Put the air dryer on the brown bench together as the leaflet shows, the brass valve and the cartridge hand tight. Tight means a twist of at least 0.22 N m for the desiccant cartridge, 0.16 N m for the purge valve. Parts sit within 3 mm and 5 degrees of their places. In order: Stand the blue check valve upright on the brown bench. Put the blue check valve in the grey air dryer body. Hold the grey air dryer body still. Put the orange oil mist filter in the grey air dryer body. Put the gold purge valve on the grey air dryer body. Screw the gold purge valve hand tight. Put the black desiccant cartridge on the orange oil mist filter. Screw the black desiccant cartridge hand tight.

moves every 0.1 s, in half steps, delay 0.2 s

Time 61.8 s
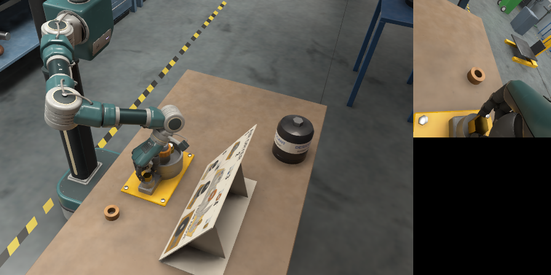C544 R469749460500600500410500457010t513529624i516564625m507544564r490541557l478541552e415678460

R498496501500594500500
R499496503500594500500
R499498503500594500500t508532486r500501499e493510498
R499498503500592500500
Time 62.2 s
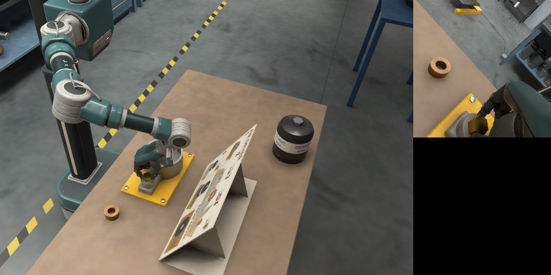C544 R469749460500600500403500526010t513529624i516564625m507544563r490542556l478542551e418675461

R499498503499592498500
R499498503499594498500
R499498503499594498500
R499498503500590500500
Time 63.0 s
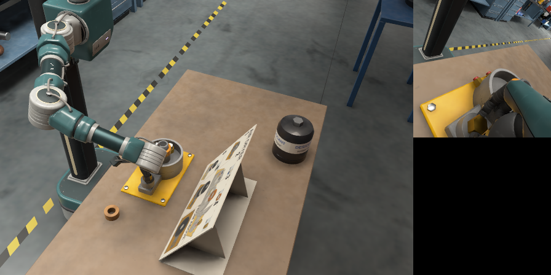C544 R469749460500600501496499600010t516529624i516564625m507544563r490543556l478542551e400677456

R499498503500552500500
R499498503500552500500
R499498503500552500500
R499498503499554498500
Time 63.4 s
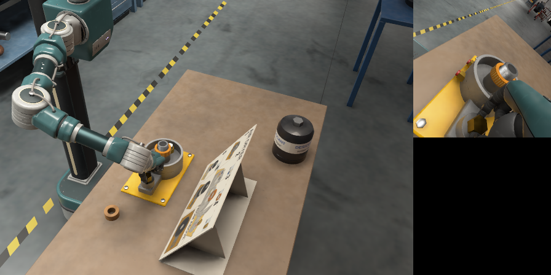C544 R469749460500600501540499592010t515529624i516564625m507544563r490543556l478542551e390676455

R499498504499554498500
R499498504498552501500
R501498502500552500500t510533487
R501498502499552498500
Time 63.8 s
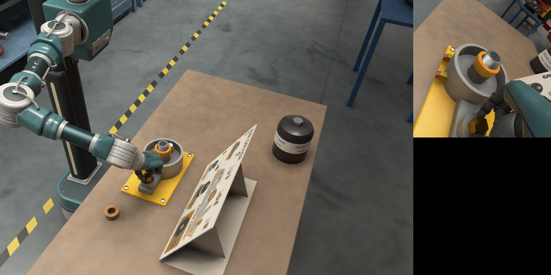C544 R469749460499600501572500570010t510529624i517563625m507544563r490543556l478542551e379675456

R501498502499540498500t514533486i504469486
R500498500499526498500
R500498500500520500500
R500498500498520501500t516534486i504471487
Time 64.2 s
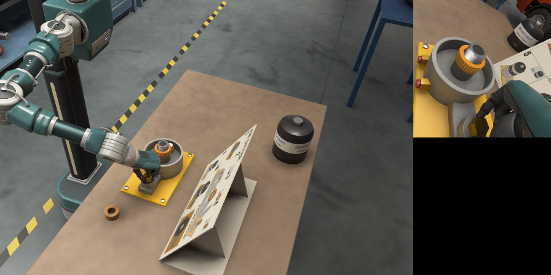C544 R469749460500600501586499551010t509528624i517563625m507544563r490543556l478542551e373674456

R500498500498520501500
R500498500500518500500t517534486
Rt518535485
R499498503500500500500
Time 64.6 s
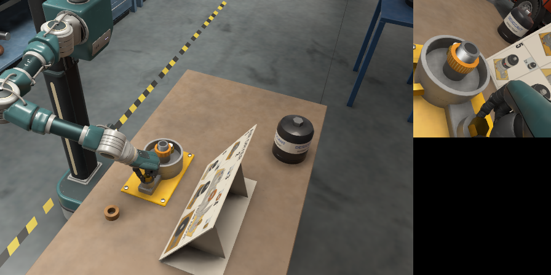C544 R469749460500600501592500539010t508528624i517562625m507544563r490543556l478542551e371674457

Rt520535485
hold
hold
Rt521535485
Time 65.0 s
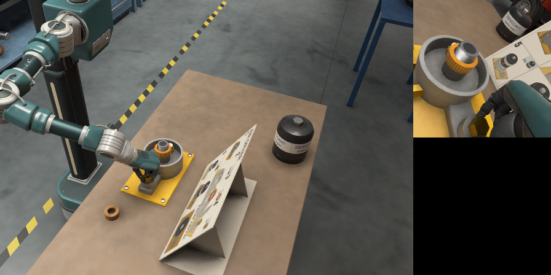C544 R469749460500600501591500540010t509528624i517563625m507544563r490543556l478542551e371674457

Rt519534486
Rt511517496i501486496
R499498503500504500500t499500500i500500501
Rt500499500i500501500
R499496503t501499500i500502500
R499482503500498500500t502499500i500502499
R499462503500492500500t501497500i500503500
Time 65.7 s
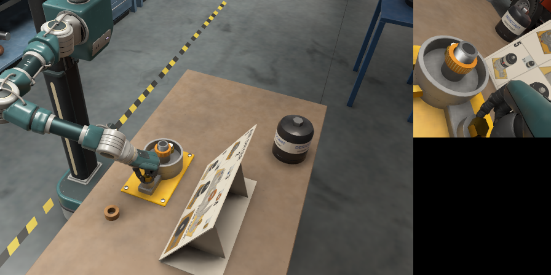C544 R469749460500600501592500539014t507526624i517565626m507544563r490543556l478542551e371674457

R504440505498470501500t504491500i499509500m500499505r500498503l500499501
R513424508498438501500t505488500i499514500m500498507r500498506l501498505
R526420515500414500500t504487500i498514500m500499507r500499505l500499504
R534426523502406499500t503492500m499500506r500500503l501499506
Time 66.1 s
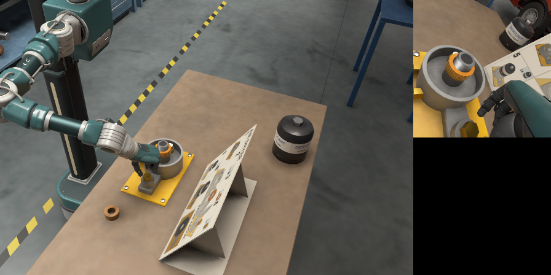C544 R470737460500600500580500559026t512518624i517575626m507543568r490541559l478540552e374673456

R542436527502406499500r500500502
R544444528500406500500r500500502l501499504e630490507
R548452531500406500500m500501501r500500502e638486517
R550456532501406502500r500500502l500500501e641486533
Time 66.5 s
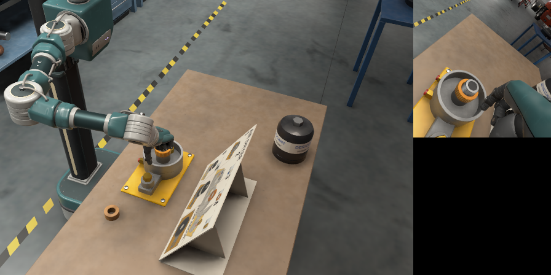C544 R479723465501600501524499597038t514510624i515583626m506543573r490541563l479539558e397672456

R549462531501406502500r500500502e640486544
R549464531500406500500r500500502e628478554
R545468530500414500500e611464559
R537474524498428501500e593438561
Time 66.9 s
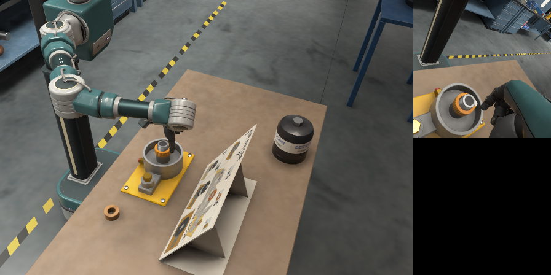C544 R490715471501600502457499590039t515510624i515583626m506544574r490540565l479539560e424668464

R531478518498438501500e580418567
R530476514498440501500e575418577
R533474513500438500500e577432591
R535474510500434500500e572450595
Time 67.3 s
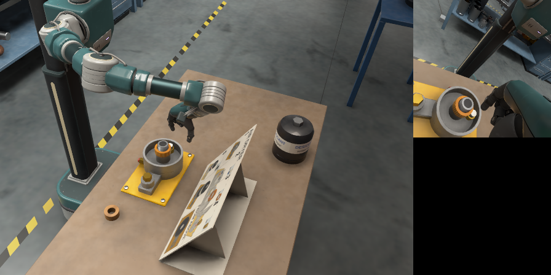C544 R497710475500600501419499558039t515510624i515583626m506544574r490540566l479539560e442652478

R538470509497426499500e559466588
R543468510497416497500e546480572
R548466506499410498500e540494559
R553466502501406502500e530504547
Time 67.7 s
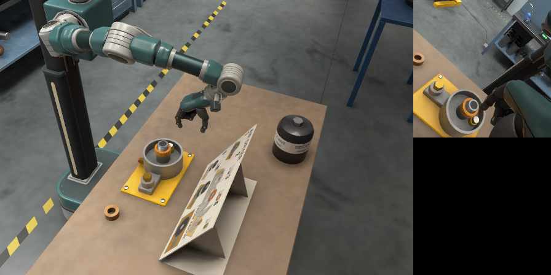C544 R507704477501600501400501507039t515510624i515583626m506544574r490540566l479539560e454643495

R556466499499406503500e517508526
R555468495498406501500e504502505
R553468489499406498500
R554466485499406498500e488482489
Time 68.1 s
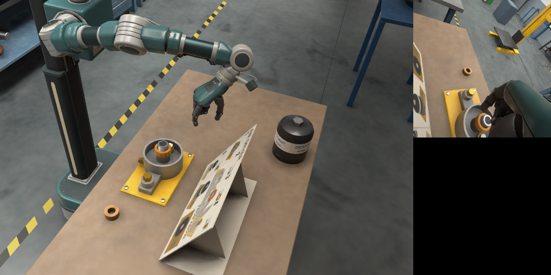C544 R520696476499600501424500435039t515510624i515583626m506544574r490540566l479539560e457642501

R558464484499406498500e484484484
R562466483499406498500e481494474
R565464481501406497500e483500472
R567462479501408497500
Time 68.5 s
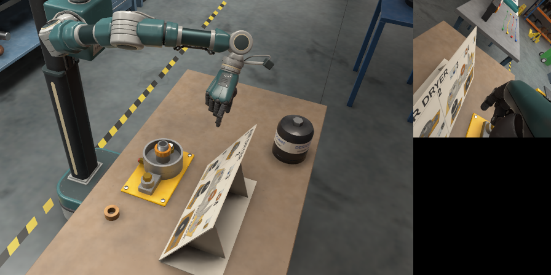C544 R531689473499600501475501403039t515510624i515583626m506544574r490540566l479539560e453638498

R561462481499418498500
R551468484499436496500
R532480490501460496500
R513494496501482497500
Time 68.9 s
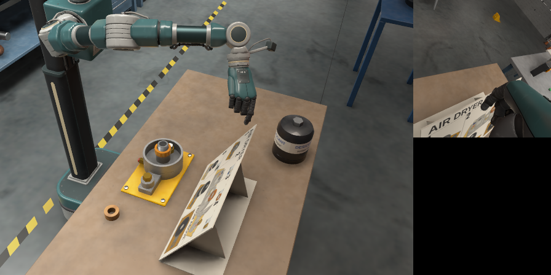C544 R545681468499600501537501407039t515510624i515583626m506544574r490540566l479539560e452638496

hold
R497500503499500498500
R497498503
hold
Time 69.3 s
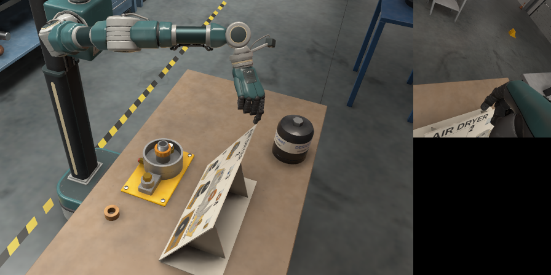C544 R546681467499600501541501409039t515510624i515583626m506544574r490540566l479539560e452639495

hold
hold
R497500505
hold
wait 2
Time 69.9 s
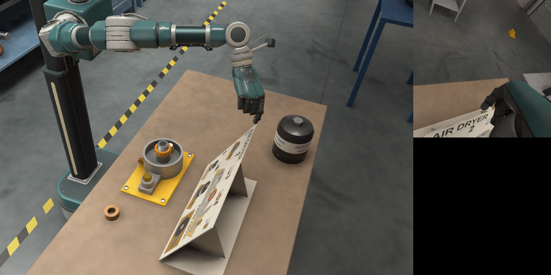C544 R546681467500600501541501409039t515510624i515583626m506544574r490540566l479539560e452639495

B503501504
B511503515
B523506529
B533510542
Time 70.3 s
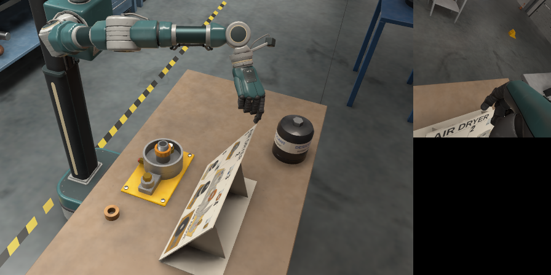C544 R551680471500600501543501410039t515510624i515583626m506544574r490540566l479539560e455639496

R506504506 B539512550
B541513553
B539512550
B534511543
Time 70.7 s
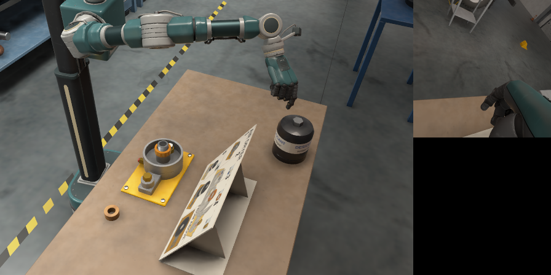C544 R581682495499600501555501416039t515510624i515583626m506544574r490540566l479539560e483639507

B525508533
B515504520
hold
hold
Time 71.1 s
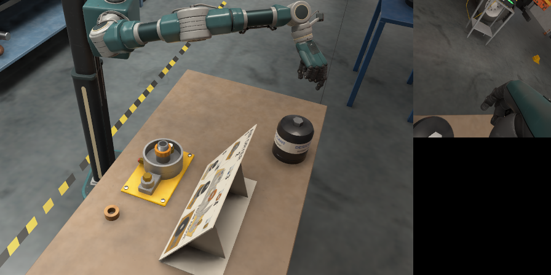C544 R602681516499600500563501422039t515510624i515583626m506544574r490540566l479539560e502638517

hold
hold
hold
hold
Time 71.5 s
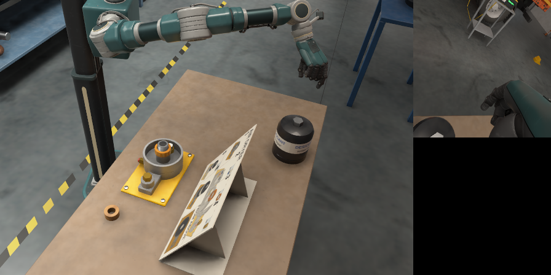C544 R600681514500600501563501422039t515510624i515583626m506544574r490540566l479539560e502639517

hold
hold
hold
hold
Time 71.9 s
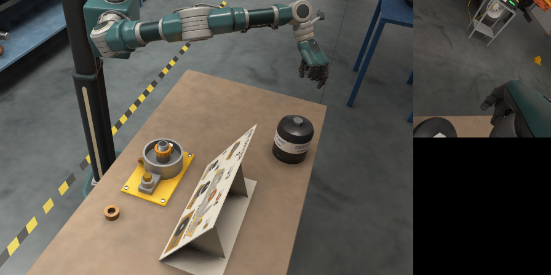C544 R601681515500600501563501422039t515510624i515583626m506544574r490540566l479539560e502639517

R497520505
R496546508
R499578509
R499598511
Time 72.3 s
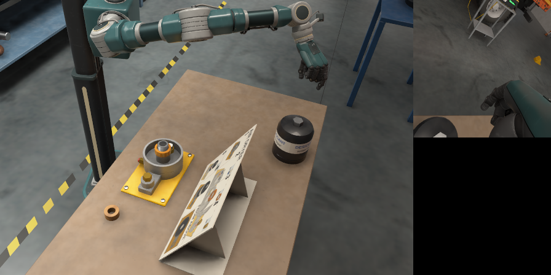C544 R601686515500600501563501422039t515510624i515583626m506544574r490540566l479539560e502640516

R498608515500498500500
R498602515
R497582511
R497558509
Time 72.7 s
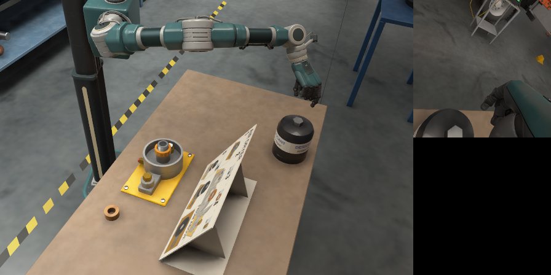C544 R601708518499600501563501423039t515510624i515583626m506544574r490540566l479539560e504648513

R495530506
hold
hold
hold
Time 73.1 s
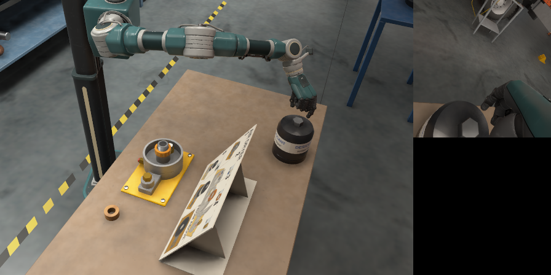C544 R601716518500600501563501423039t515510624i515583626m506544574r490540566l479539560e505652513

hold
hold
R499496503
R498496501
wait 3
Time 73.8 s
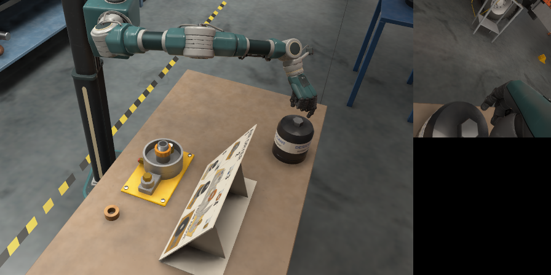C544 R601716518500600501563501422039t515510624i515583626m506544574r490540566l479539560e505652513

R497512497t500506501i500496500
R496528493497498499500
R496542493t500505500i500496500
R496546499t500503500i500495500e508536498
R497540503t500503500i500495500e506536498
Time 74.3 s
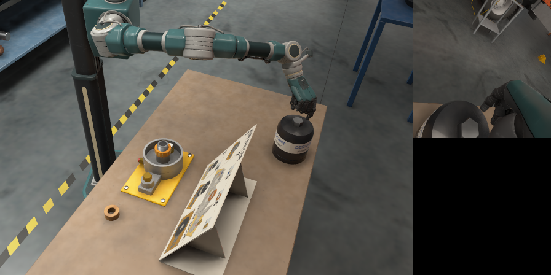C544 R601720517500600500564500423032t515515625i515580626m506544574r490540566l479539560e505654512

R496530501t500504500i500494500
R496514501t500504500i499494500
Rt500505500i499494500
Rt500505500i500493500
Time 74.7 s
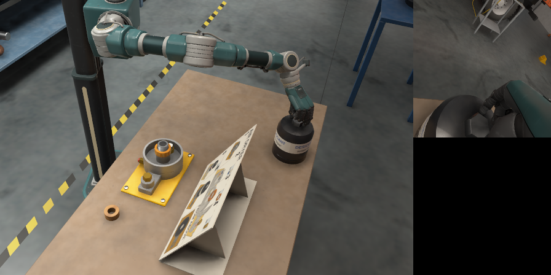C544 R601727517500600500564500423025t515518625i515574626m506544574r490540566l479539560e506659512

Rt500506499i500492499
Rt500506499i500497499
Rt501509498i502489497
R497502503t502524493i504474491m500500498r500500497l500500498
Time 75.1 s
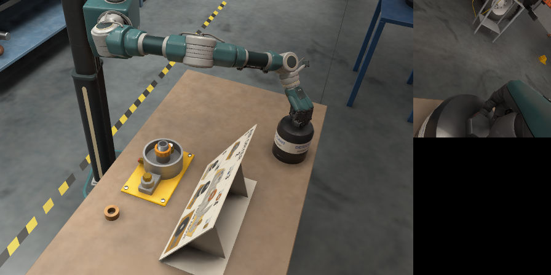C544 R601727517500600500564500423019t515523624i515570626m506544574r490540566l479539560e506659512

Rt504537486i507461483m500500497l501500497
Rt505541483i508458480m500500497r500500497
Ri508459480m500500497r500500497l501501497
Rm500500497r500500497
Rm500500497r500500497l500500498
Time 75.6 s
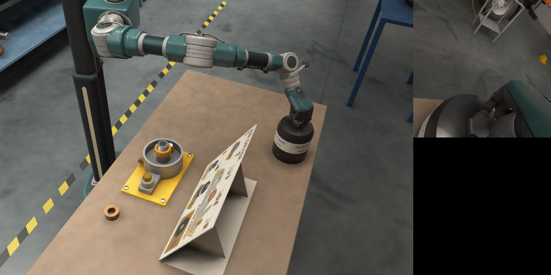C544 R601727517500600500564500423017t515524624i515568625m506544571r490540563l479539557e506659512

Rm500500497r500500497l500500498
hold
Rm500500497r500501498l500501498
R499496503
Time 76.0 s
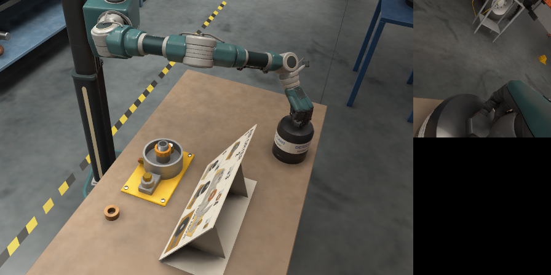C544 R601727517500600500564500423017t515524624i515568625m506544566r490540558l479540553e506659512

R499490503
R497488503m500501498r500501499l500501499
R497484503
R497482503
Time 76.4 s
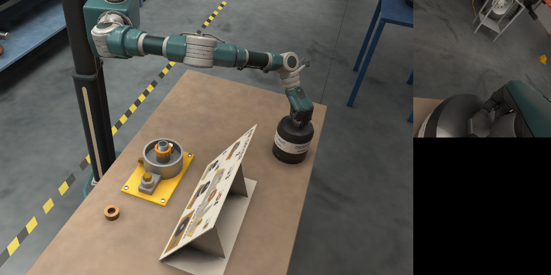C544 R601727517500600500564500423017t515524624i515568625m506544564r490541557l478541552e506659512

R497480503r499501499
R497476503499498498500
R497470503
R490464501499496498500
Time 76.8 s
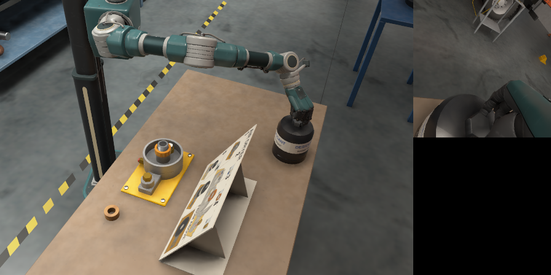C544 R601726517500600500564500424018t515524624i515568625m506545563r490543556l478542551e506658511

R484458501500494500500
R473442502500488500500
R461436504500484500500
R444438503500478500500
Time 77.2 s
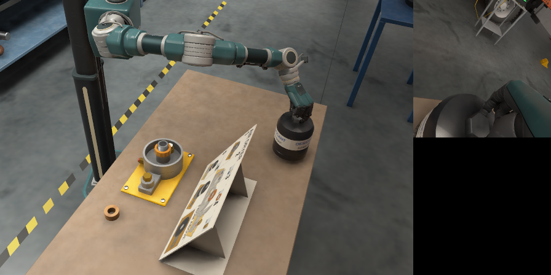C544 R599721517500600500568500427018t516524624i515568625m506545563r490543556l478542551e503653507

R428444506502470499500
R414444506502464499500
R404442507501462502500
R397444507501458502500
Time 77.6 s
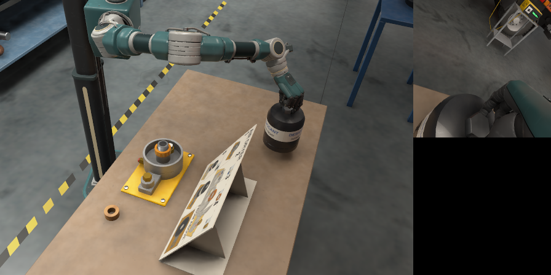C544 R584710517501600500582499443017t516524624i515568625m506545563r490543556l478542551e490645491

R394446508503454501500e407494424
R391446507503454501500e405502431
R393446506501456502500e407512439
R400450509501458502500e412522448
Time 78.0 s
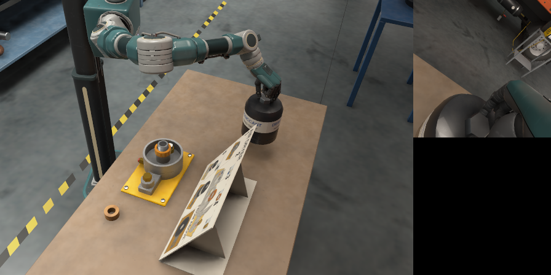C544 R562701517500600500596500471017t516524624i515568625m506545563r490543556l478542551e470643475

R406454509500462500500e417524457
R416458508500468500500e428528466
R428460506503474501500e439526473
R443466505503480501500
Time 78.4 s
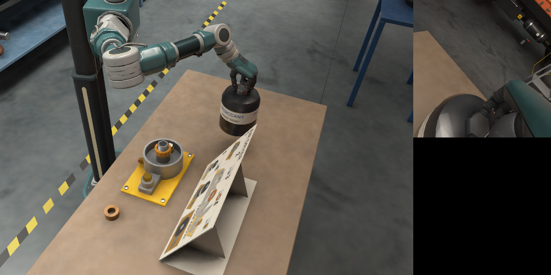C544 R542694518501600499600499499017t516524624i515568625m506545563r490543556l478542551e452649465

R458472505501486502500
R473478507501490502500
R483482505
R490486503500498500500
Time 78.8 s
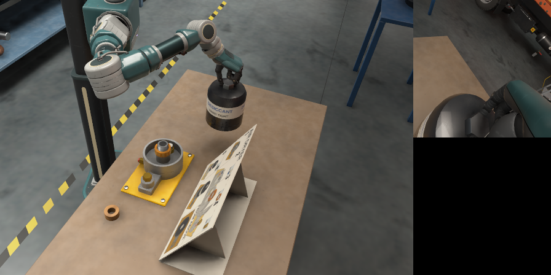C544 R532690518500600500599500511017t516524624i515568625m506545563r490543556l478542551e445653463

hold
hold
hold
B496499495
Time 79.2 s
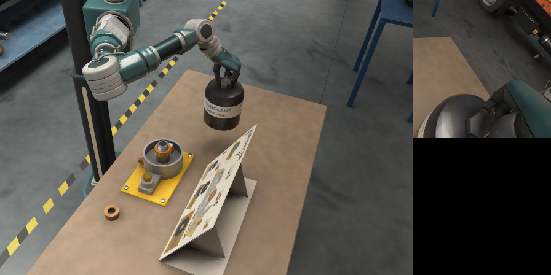C544 R531690518500600500599500511017t516524624i515568625m506545563r490543556l478542551e444653462

B487496482
B473493464
B461491448
B454490439
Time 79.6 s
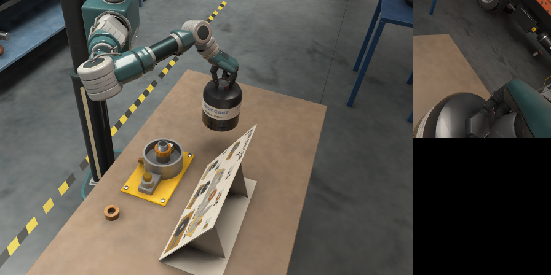C544 R524690512500600500600500506017t517524625i515568625m506545563r490543556l478542551e432654460

B454490439
B460491447
B470493460
B484496478
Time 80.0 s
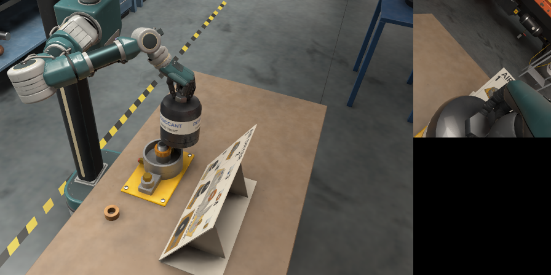C544 R484690489500600500599500487017t515524624i515568625m506545563r490543556l478542551e390653456

hold
hold
hold
hold
